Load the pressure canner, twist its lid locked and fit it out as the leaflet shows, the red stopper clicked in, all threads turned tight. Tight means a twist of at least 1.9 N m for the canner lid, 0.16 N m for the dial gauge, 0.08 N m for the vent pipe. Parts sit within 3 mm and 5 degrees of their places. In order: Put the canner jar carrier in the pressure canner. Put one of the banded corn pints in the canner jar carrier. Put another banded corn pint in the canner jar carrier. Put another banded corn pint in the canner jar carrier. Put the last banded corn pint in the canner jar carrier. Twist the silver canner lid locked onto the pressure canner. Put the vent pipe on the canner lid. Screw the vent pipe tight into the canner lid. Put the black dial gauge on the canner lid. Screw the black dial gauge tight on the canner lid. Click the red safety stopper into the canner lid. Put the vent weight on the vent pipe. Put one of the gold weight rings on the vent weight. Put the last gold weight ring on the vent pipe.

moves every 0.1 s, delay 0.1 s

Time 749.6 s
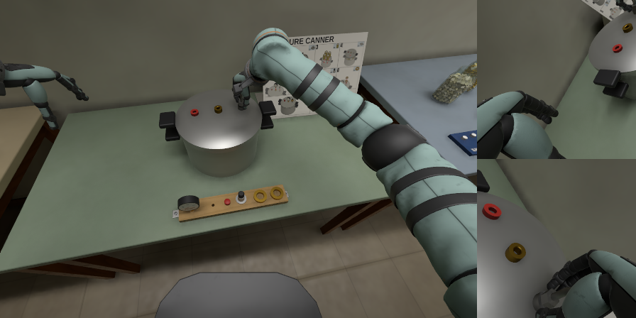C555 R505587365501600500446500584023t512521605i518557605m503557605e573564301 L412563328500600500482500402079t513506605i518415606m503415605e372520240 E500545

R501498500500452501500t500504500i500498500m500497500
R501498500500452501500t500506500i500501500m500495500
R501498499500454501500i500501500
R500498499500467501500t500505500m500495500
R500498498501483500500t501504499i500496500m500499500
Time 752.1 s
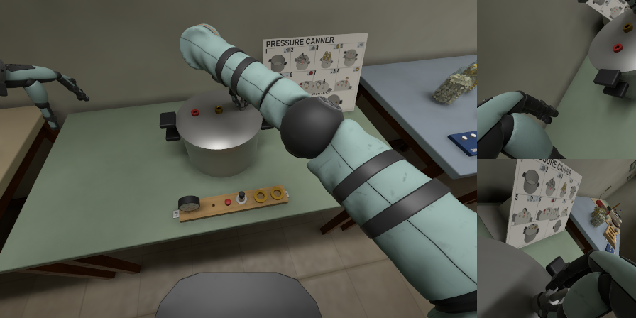C555 R505587366501600500594499535014t512526605i518553605m504551605e530548298 L413563329500600500483500402079t513506605i518415606m503415605e373520240 E500545

Rt501498500i500503500m500502500
R503499498500500500500t501497500i500503500m500504500
R502499497t501497500i500501500
Rt501498499
R502498497m500502500
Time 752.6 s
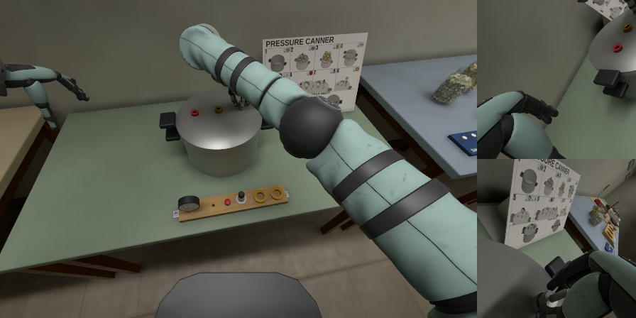C555 R505587366501600500594499534021t513522605i518556605m504555605e530547298 L412563329500600500483500402079t513506605i518415606m503415605e372520240 E500545

Rt500499500
R502498497500499500500i500501500
R502499497500495500500
R502499497500489500500
R502499498500474501500
R502498498500459501500
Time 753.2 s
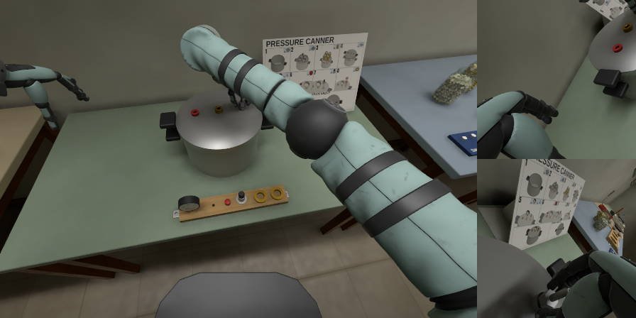C555 R505587366501600500591499542023t513521604i518557605m504557605e534550300 L412563329500600500483500402079t513506605i518415606m503415605e373520240 E500545

R503499497500453500500e553517509
R502499497500452500500
R501498498499452500500
R501498499499452500500
R501499499500452501500
